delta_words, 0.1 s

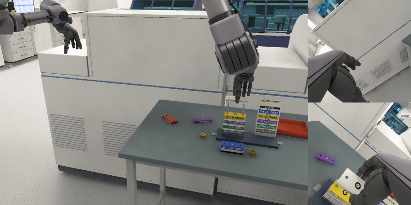R 354 431 1095, 0 100 0, 23 0 97, 40, tips 15 19 125, 23 74 125, 5 73 126, -13 72 122, -32 68 110. L -405 269 1351, 0 100 0, -28 0 -96, 96, tips 15 12 123, 26 -105 124, 5 -106 125, -16 -106 122, -40 -102 103. Base. Camera 628, 0 38 92, 100 1 0

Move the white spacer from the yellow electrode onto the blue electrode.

R left 7 near 23 tipaway 0 close 15t502521495i499489498m500494498r500498500l500500500 L right 0 B500500500
